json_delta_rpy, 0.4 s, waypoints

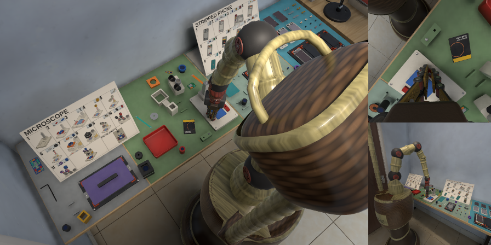R 386 -212 849, 0 1 -100, 83 55 0, 7. Base. Camera 42 404 2092, 29 -35 -89, -73 -68 3

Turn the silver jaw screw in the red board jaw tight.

{"arm": {"position": {"x": 5.8, "y": 1.0, "z": -0.7}, "rotation": {"roll": -0.4, "pitch": 0.1, "yaw": -56.0}, "grip": 0.00}, "base": {"forward": 0.1, "left": 0.2, "turn_left": 0.0}}
